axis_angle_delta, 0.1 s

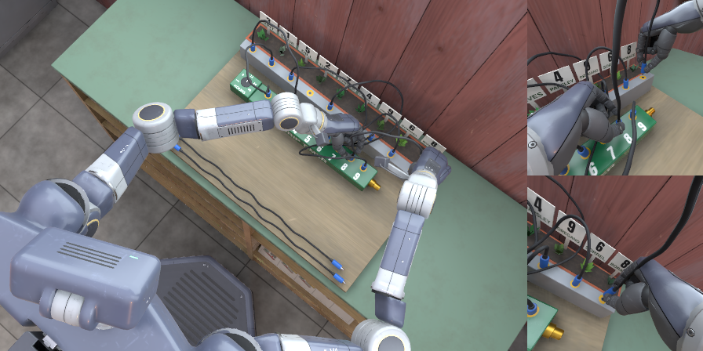R 707 -263 118, 13 7 -99, 99 1 13, 0, tips 21 37 124, 17 59 125, 6 45 63, -10 43 56, -22 42 51. L 646 -117 91, -12 -55 -83, -94 33 -8, 6, tips 15 -32 124, 16 -61 125, 6 -44 74, -10 -41 66, -22 -39 60. Base. Camera 170 -211 1363, 21 17 -96, 64 -77 1

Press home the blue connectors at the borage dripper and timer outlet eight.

right position: -0.1 -0.2 0.2; thumb: -0.3 0.9 -0.3; index: 0.0 -0.7 -0.2; middle: 0.0 0.1 -0.1; ring: 0.0 0.0 0.0; little: 0.1 0.0 0.1
left position: 0.0 0.0 0.0; gripper: 0.5; thumb: 0.1 -0.1 0.0; index: 0.0 -0.1 0.0; middle: 0.0 0.0 0.0; ring: 0.0 0.0 0.0; little: 0.0 0.0 0.0
